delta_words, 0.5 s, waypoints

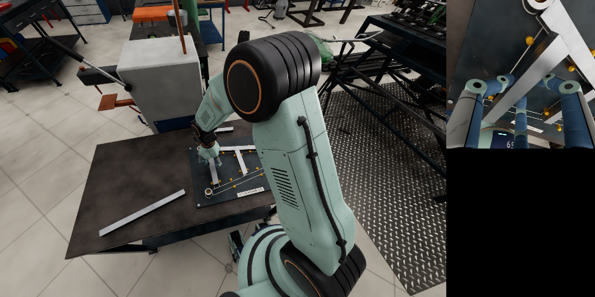R -55 647 357, 5 100 -4, 95 -4 31, 33, tips 0 -19 147, 20 19 147, -23 14 147. Base. Camera 1510, 0 83 56, 100 0 0

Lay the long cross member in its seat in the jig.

R left 1 down 11 tipnear 1 ccw 2 tipright 1 close 15t500517492i501493500m504488496 B500500500
